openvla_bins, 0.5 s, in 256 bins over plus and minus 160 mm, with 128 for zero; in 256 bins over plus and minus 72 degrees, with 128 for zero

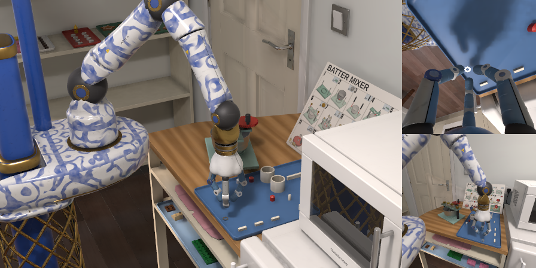R 70 176 1624, 3 89 45, 81 24 -53, 21, tips 0 -19 146, 16 9 146, -16 9 146. Base. Camera 1753, -4 -89 -45

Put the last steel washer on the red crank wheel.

126 143 126 128 128 128 40 128 128 128 128 128 128 128 128 128 128 128 128
